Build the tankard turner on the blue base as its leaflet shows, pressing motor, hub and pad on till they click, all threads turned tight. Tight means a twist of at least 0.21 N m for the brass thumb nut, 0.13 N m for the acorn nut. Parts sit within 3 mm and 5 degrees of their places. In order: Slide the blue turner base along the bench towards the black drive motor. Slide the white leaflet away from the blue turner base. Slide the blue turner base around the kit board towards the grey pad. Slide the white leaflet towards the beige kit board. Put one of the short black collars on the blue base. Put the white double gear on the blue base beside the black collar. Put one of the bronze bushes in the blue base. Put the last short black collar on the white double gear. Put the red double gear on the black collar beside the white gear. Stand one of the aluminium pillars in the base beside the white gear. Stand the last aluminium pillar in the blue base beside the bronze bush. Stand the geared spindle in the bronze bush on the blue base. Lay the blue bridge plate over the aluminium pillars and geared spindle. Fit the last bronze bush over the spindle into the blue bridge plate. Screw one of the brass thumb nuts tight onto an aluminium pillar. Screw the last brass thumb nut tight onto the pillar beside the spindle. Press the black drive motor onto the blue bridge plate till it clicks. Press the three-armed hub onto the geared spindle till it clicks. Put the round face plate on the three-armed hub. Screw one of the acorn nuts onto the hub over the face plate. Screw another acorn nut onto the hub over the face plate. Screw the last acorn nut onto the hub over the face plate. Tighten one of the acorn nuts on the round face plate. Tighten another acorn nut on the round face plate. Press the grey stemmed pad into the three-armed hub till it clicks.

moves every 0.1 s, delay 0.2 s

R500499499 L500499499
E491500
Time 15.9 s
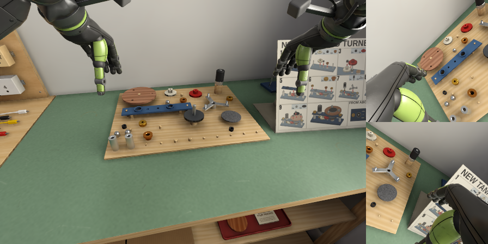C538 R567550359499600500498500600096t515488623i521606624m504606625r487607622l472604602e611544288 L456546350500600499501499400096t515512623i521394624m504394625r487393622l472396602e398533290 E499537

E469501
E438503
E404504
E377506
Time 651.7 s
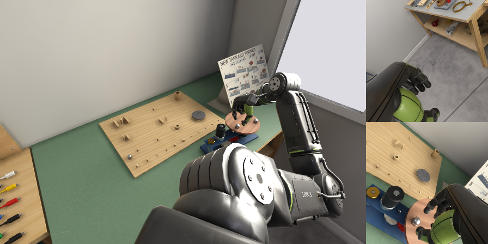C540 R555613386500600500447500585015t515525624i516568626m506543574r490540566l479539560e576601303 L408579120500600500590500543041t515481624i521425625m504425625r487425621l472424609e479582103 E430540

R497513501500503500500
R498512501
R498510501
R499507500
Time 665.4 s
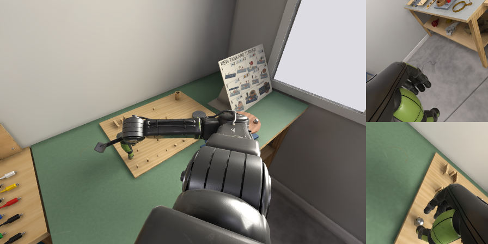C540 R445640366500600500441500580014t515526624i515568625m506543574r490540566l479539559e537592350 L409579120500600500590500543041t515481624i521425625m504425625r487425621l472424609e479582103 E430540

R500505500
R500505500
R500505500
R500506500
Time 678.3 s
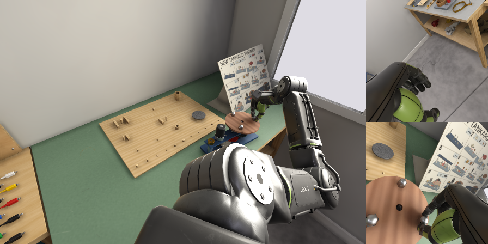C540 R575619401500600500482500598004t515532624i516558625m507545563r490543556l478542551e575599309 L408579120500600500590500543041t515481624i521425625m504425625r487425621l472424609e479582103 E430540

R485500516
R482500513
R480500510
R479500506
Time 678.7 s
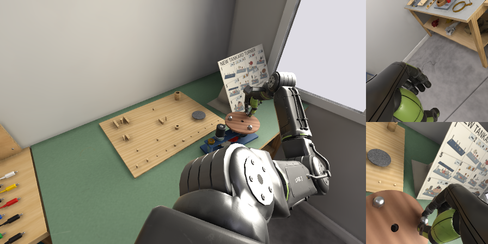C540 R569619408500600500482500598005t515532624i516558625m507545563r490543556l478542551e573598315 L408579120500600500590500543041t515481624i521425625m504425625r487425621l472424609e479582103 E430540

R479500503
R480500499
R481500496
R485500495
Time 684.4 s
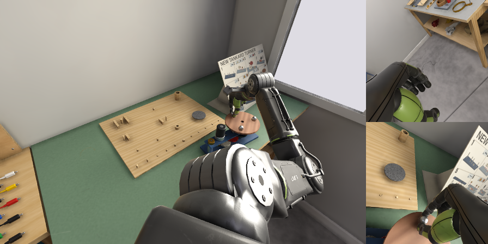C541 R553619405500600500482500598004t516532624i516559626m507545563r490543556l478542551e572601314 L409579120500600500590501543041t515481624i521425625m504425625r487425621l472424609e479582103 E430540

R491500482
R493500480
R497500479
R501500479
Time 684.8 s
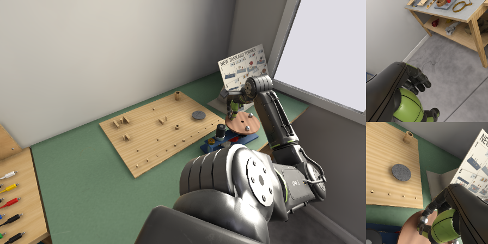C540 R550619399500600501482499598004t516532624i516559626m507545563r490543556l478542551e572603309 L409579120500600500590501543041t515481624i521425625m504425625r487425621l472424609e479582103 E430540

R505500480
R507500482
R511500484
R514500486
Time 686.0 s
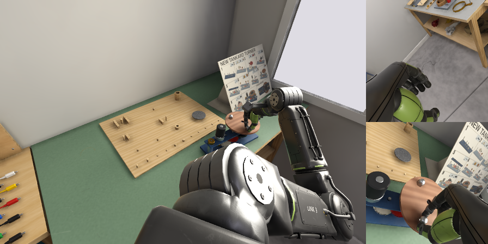C540 R566619383500600500482500598004t516532624i516558626m507545563r490543556l478542551e577604294 L408579120500600500590500543041t515481624i521425625m504425625r487425621l472424609e479582104 E430540

R514500515
R511500518
R508500520
R505500521
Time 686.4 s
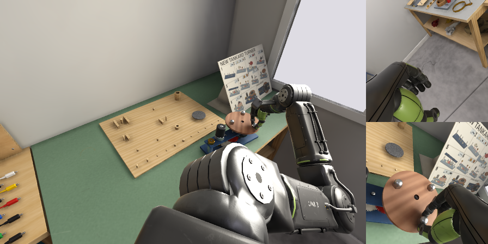C540 R573620389500600500482500598005t515532624i516558626m507545563r490543556l478542551e578601299 L408579120500600500590500543041t515481624i521425625m504425625r487425621l472424609e479582104 E430540

R501500522
R498500522
R494500521
R490500519
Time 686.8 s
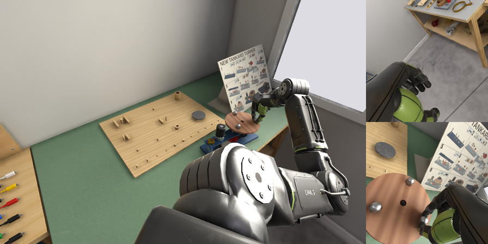C540 R575620398500600500482500598004t515532624i516558626m507545563r490543556l478542551e577598307 L408579120500600500590500543041t515481624i521425625m504425625r487425621l472424609e479582103 E430540

R487500517
R485500516
R482500513t505517494
R480500510
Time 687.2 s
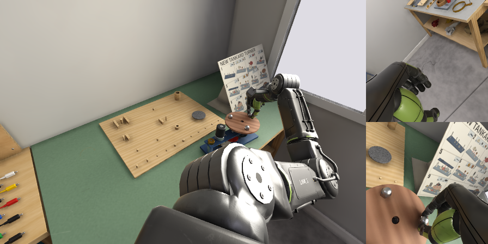C540 R571620406500600500482500598004t514532624i516558626m507545563r490543556l478542551e575597313 L408579120500600500590500543041t515481624i521425625m504425625r487425621l472424609e479582103 E430540

R478500506
R478500502
R478500498
R479500495
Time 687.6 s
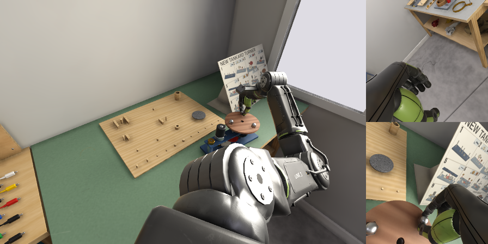C540 R563620409500600500482500598004t515532624i516558626m507545563r490543556l478542551e573597316 L408579120500600500590501543041t515481624i521425625m504425625r487425621l472424609e479582103 E430540

R481500492
R484500490
R488500491
R492500492
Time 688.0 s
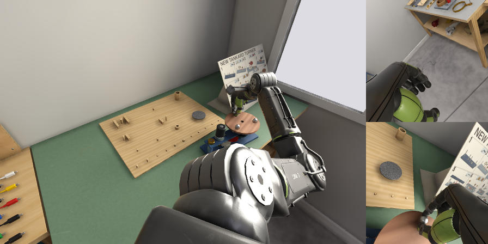C540 R555620407500600501482499598004t515532624i516558626m507545563r490543556l478542551e572599314 L408579120500600500590501543041t515481624i521425625m504425625r487425621l472424609e479582103 E430540

R496500495
hold
R499500500
hold
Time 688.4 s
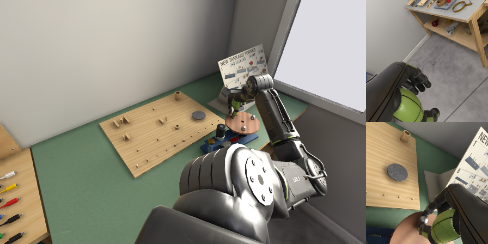C540 R552620404500600501482499598004t516532624i516559626m507545563r490543556l478542551e573600313 L409579120500600500590501543041t515481624i521425625m504425625r487425621l472424609e479582103 E430540

Rt502516495
R497500497
R495500493
R493500488
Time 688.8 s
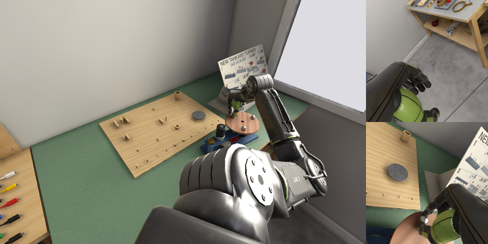C540 R552620404500600500482500598004t516532624i516558626m507545563r490543556l478542551e573600313 L409579120500600500590501543041t515481624i521425625m504425625r487425621l472424609e479582103 E430540

R493500484
R494500482
R497500480
R501500480
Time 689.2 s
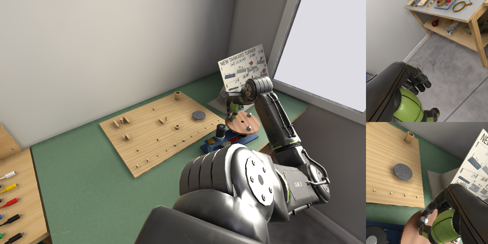C540 R549620397500600501482499598005t515532624i516558626m507545563r490543556l478542551e573603308 L409579120500600500590501543041t515481624i521425625m504425625r487425621l472424609e479582103 E430540

R505500480
R508500481
R511500483
R514500486
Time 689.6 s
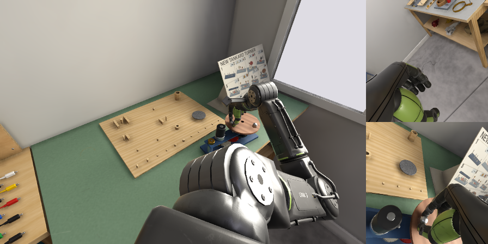C540 R552620389500600501483499598005t515532624i516558626m507545563r490543556l478542551e575604300 L409579120500600500590501543041t515481624i521425625m504425625r487425621l472424609e479582103 E430540

R516500489
R518500492
R520500495
R520500499
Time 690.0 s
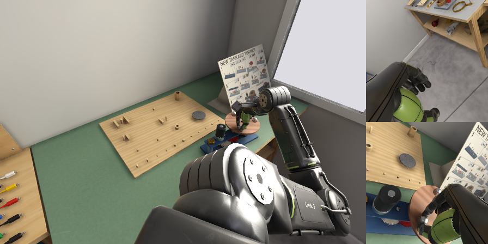C540 R559620383500600501482499598005t515532624i516558626m507545563r490543556l478542551e576604294 L408579120500600500590500543041t515481624i521425625m504425625r487425621l472424609e479582103 E430540

R520500503
R519500506e499500505
R519500510e495505510
R516500513e496502513
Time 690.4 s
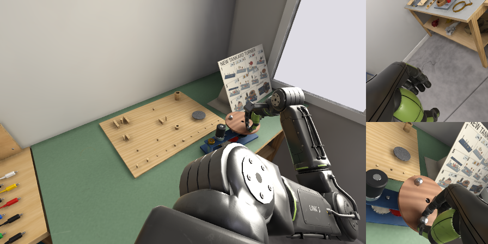C540 R568620384500600500482500598005t516532624i516558626m507545563r490543556l478542551e577603294 L408579120500600500590500543041t515481624i521425625m504425625r487425621l472424609e479582104 E430540

R514500515
R511500518
R508500520
R504500521
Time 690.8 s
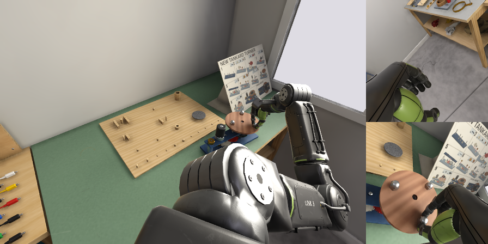C540 R574620390500600500482500598005t516532624i516558626m507545563r490543556l478542551e576603300 L408579120500600500590500543041t515481624i521425625m504425625r487425621l472424609e479582104 E430540

R501500522
R497500522
R494500521
R490500519
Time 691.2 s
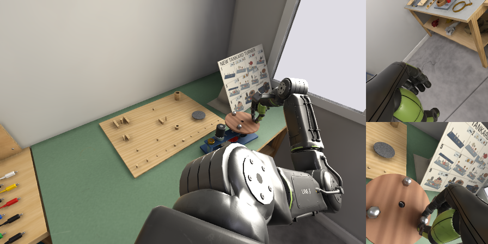C540 R575620399500600500482500598005t515532624i516558626m507545563r490543556l478542551e576600308 L408579120500600500590500543041t515481624i521425625m504425625r487425621l472424609e479582103 E430540

R487500517
R484500515
R482500513500501500500
R479499509500502500500
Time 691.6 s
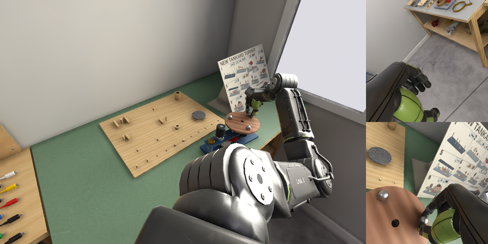C540 R570620406500600500482500598005t515532624i516558626m507545563r490543556l478542551e574598314 L408579120500600500590500543041t515481624i521425625m504425625r487425621l472424609e479582103 E430540

R478500506501503500500
R478500502
R478500498500502500500
R479500494500502500500
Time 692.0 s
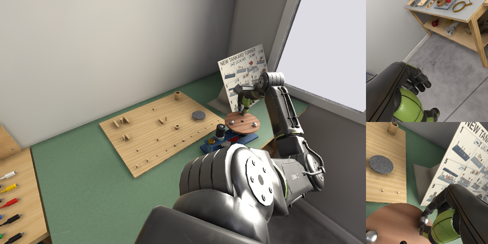C540 R562620409500600501485499599005t514532624i516558626m507545563r490543556l478542551e571599316 L408579120500600500590501543041t515481624i521425625m504425625r487425621l472424609e479582103 E430540

R481500491500502500500
R483500489499502500500
R486500488499502500500
R490500488t506517495i503483493
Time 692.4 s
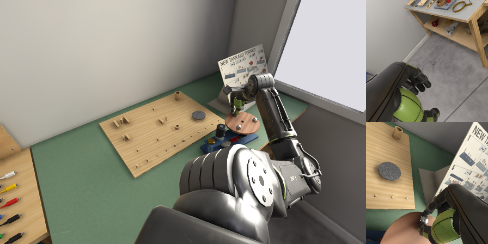C541 R554620406500600501488499599004t514532624i516558626m507545563r490543556l478542551e571602315 L409579120500600500590501543041t515481624i521425625m504425625r487425621l472424609e479582103 E430540

R494500490500501500500
R497500494
hold
hold
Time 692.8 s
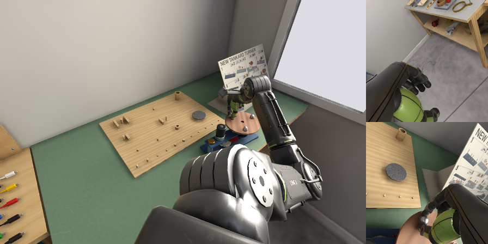C540 R551620402500600501490499599004t513532624i518558626m507545563r490543556l478542551e571603312 L409579120500600500590501543041t515481624i521425625m504425625r487425621l472424609e479582103 E430540

R499500500499506500500t508520493i502479491
R499500500499512500500t509531487i504469484m500500501l501500501
R499500500500514499500t510534484i504466481
R499499500500514499500t510535483i501465479
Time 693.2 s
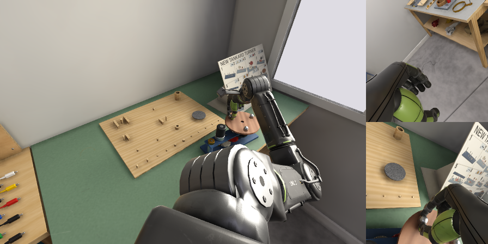C540 R551620402499600500498500600003t513533624i522557625m507545563r490543556l478542551e570604312 L409579120499600500590501543041t515481624i521425625m504425625r487425621l472424609e479582103 E430540

R500500500500514500500t513535483i505466480m500500499
R500500500500514500500t514535483i506467481
hold
hold
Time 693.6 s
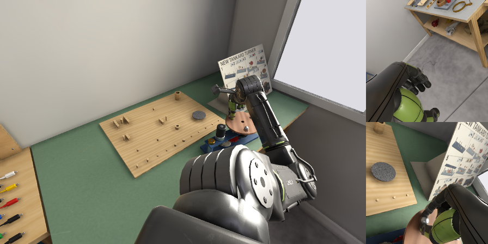C541 R551620402500600501519499598003t511533624i517557625m507545563r490543556l478542551e568605313 L409579120500600500590501543041t515481624i521425625m504425625r487425621l472424609e479582103 E430540

R500500499499501500500
hold
Rt515535483i506467482
R500500499500501499500
